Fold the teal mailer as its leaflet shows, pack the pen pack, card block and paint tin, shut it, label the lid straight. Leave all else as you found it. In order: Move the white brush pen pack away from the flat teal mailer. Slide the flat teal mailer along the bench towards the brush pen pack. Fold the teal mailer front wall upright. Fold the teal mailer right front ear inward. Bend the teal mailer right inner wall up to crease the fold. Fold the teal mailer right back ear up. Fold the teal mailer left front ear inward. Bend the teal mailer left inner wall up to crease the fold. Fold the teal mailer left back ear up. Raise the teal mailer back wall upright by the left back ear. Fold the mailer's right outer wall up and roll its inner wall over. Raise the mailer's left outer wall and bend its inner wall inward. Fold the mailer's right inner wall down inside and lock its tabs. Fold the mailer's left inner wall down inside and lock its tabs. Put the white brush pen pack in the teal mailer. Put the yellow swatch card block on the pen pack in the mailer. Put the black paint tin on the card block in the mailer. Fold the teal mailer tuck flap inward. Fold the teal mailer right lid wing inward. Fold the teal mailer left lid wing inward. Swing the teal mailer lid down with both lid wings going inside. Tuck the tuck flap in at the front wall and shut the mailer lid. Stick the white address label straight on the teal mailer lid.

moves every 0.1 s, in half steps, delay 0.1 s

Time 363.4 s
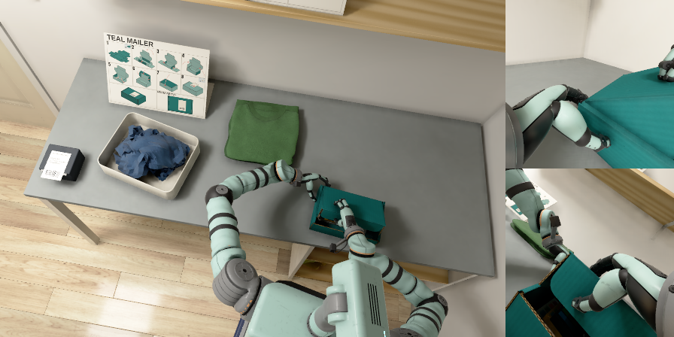C564 R589840374483586548501451587045t513511605i518569605m504569606e656832292 L581859400555558440426500432063t512498604i518422605m503424605e485807371

R498520489507508500500 Li500506501
R498524484507506500500 Lt502498501
R500524486506502499500
R499520487498502499500i500499500
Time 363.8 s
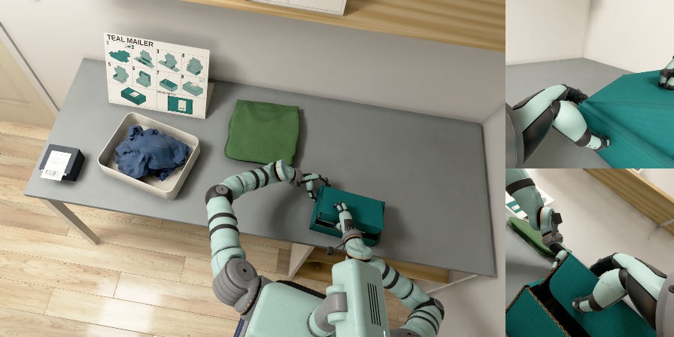C564 R588843372485584551504449586047t513510605i518570605m504570606e655836289 L581859400555558440426500432063t512498604i518422605m503424605e485807371

R499516487487502498500 Li500507500
R499508487475502498500t499506499i500498500m500497499e497492519
R499500487469502499500t499509499i500495500m500495499e495486530
R499498487467502500500t500511499m500493499
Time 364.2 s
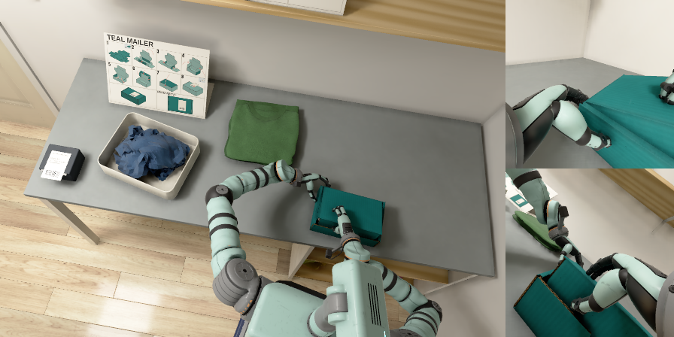C564 R588847369486589544505456590050t513509605i518570605m504572606e654837289 L581859400555558440426500433062t513499604i518424605m503424605e485807371

R498498489465500499500t500509499m500494499
R498500489467500500500t500504500
R498502492466500501500m500496500 Li499503501
R497506493466500501500t500494500i500502500m500499500
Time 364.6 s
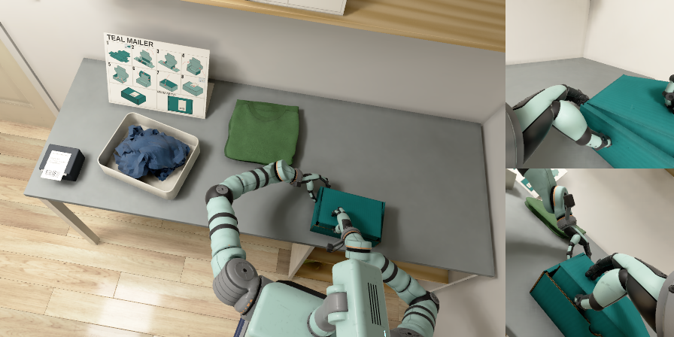C564 R588847366487597521505480598037t513518604i518566605m504569605e651835295 L581859399555558439426500433061t513499604i518426605m503424605e485807371

R497510493468500501500t500491500i500504500m500501501 Lt500497500i499501500
R499516494476500501500 Li500501500
R499516494483500501500m499501501
R499510494492500502500 Li501500500
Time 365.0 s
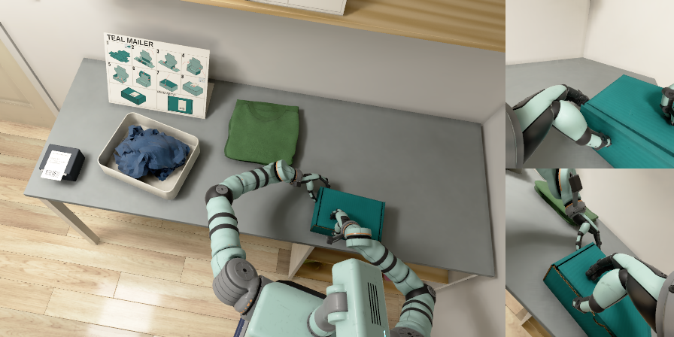C564 R587850365486599498505503600046t513511604i518569605m504570605e648832300 L581859399555558439426500433061t513498604i517426606m503424605e485807371

hold
Lt500498501
R501504498m500498500 Li500500499
R501500498 L497496501i500499500
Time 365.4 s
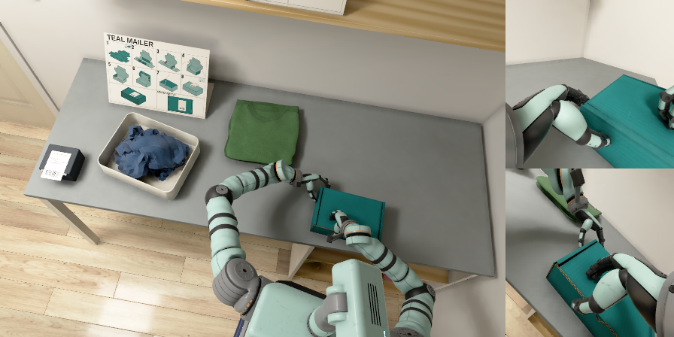C564 R587851364486599495505506600049t513509604i518569605m503571605e648832301 L581859399555558440426500433061t513497605i518425606m503424605e485807371

R501476498m500498501 L476488511500502500500
R504450498m500498501 L454476520t499499500
R516444501501490498500 L442448515t499501499
R530450505501480498500 L436422506502500501500t500502499
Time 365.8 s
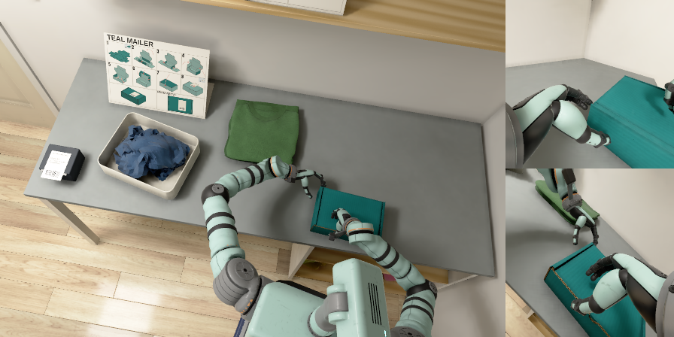C564 R588844365486599494504506600048t513509604i518570605m503569606e649830303 L574856402555557439426500433060t513496605i518424606m503424605e482805371

R547470509502474497500m500501499 L429418499508498503500
R558488509504468498500 L423428493512492503500
R563494510504464498500 L415442488520488506500
R562494512505466496500 L410458484526484507500
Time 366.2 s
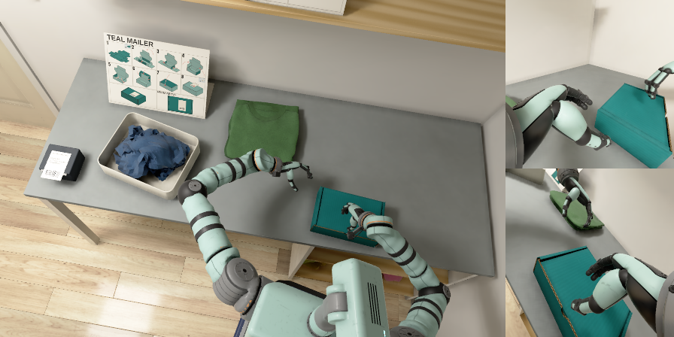C564 R599839367489599493482505598048t513509604i518570605m503570605e656825301 L558840403556563447429504430061t513498604i518424606m503424605e465792368

R562496512505466496500 L414472482528482509500
R562496512505466496500 L418480480530482510500
R561496513507466497500 L420482479530482510500
R562496512505464496500 L423482479530482510500
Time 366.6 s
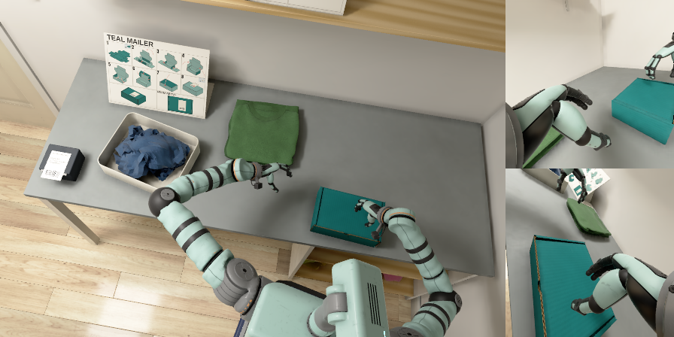C564 R613839370493600495456502590048t513509604i518570605m503570605e663822295 L538835400557577471439516422062t513498604i518424606m503424605e447779356

R562496512505464496500e508492498 L423484479530482510500
R559494512505466496500e503494502 L427484481528482509500
R545496508504474498500 L442488486520486506500
R531496504502484497500 L462492489514492504500
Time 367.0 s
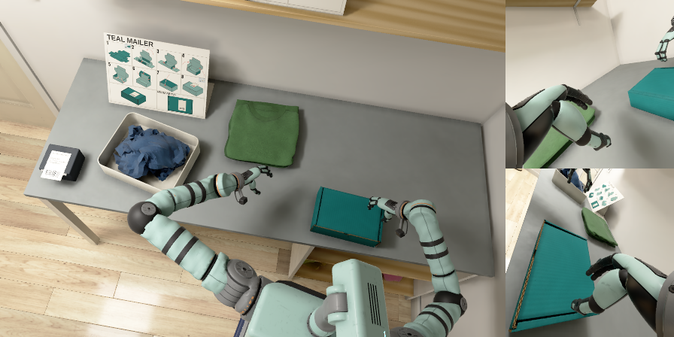C564 R626838373496600497435500576048t513509604i518570605m503570605e665820294 L522832397554584497449530419062t513498604i518424606m503424605e436769341

R524498504502488497500 L468494491512494503500
R522496503501488498500 L468494491512492503500e483502467
R524496504501486498500 L469494489511492502500e485502469
R524496504501486498500 L469494489511494502500
